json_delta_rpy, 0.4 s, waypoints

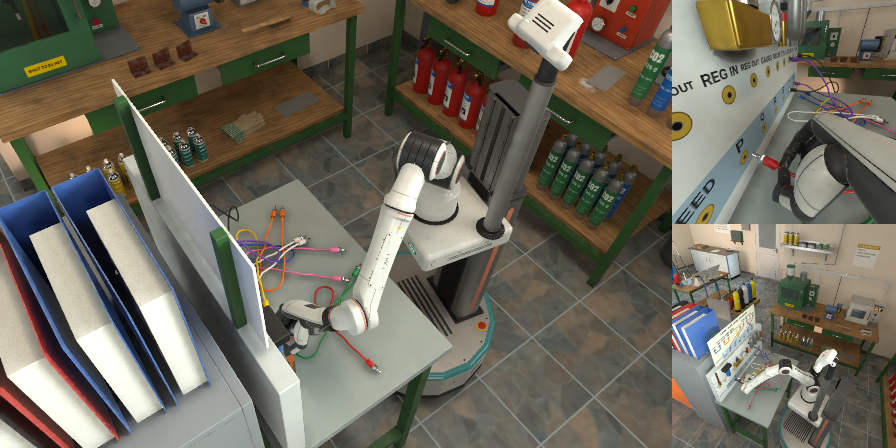R 687 262 57, 57 12 -81, 21 -98 1, 0, tips 24 55 154, 27 73 156, 9 64 89, -14 61 79, -31 59 72. Base. Camera 831 953 1409, -26 -58 -77, -92 39 1

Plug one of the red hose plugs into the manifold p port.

{"arm": {"position": {"x": 6.0, "y": -5.8, "z": -9.4}, "rotation": {"roll": -1.8, "pitch": 7.1, "yaw": 6.9}, "thumb": {"thumb_x": 1.8, "thumb_y": 13.7, "thumb_z": -6.9}, "index": {"index_x": 2.5, "index_y": -13.7, "index_z": -8.7}, "middle": {"middle_x": 0.0, "middle_y": 0.1, "middle_z": 0.0}, "ring": {"ring_x": -0.2, "ring_y": 0.4, "ring_z": -0.4}, "little": {"little_x": 0.8, "little_y": -0.4, "little_z": 0.0}}, "base": {"forward": 0.1, "left": 0.1, "turn_left": 0.0}}
